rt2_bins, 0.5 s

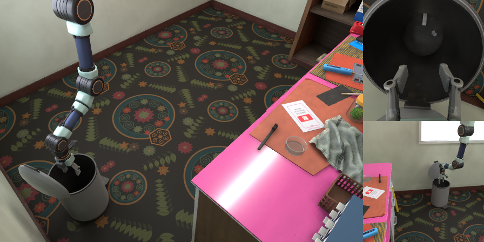R 308 -47 366, 1 0 -100, -10 99 0, 60. Base. Camera 820 729 1546, -64 -23 -73, -33 94 0

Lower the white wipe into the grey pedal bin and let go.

0 97 124 197 128 128 128 95 128 128 128
